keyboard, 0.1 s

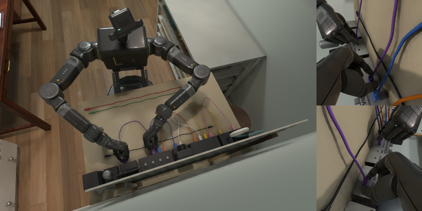R -132 960 128, 23 63 -74, 96 -1 29, 5, tips 18 33 124, 15 62 125, 6 45 63, -10 43 56, -22 42 50. L 21 965 193, 23 63 -74, 96 0 29, 6, tips 15 -31 125, 16 -61 126, 6 -43 74, -10 -40 66, -21 -39 59. Base. Camera 997, 5 90 43, 100 -6 0

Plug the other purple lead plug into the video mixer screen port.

R> x5 L> r1 s2 x6 thumb 0 -3 -2 index 1 9 -2 ring 0 0 -1
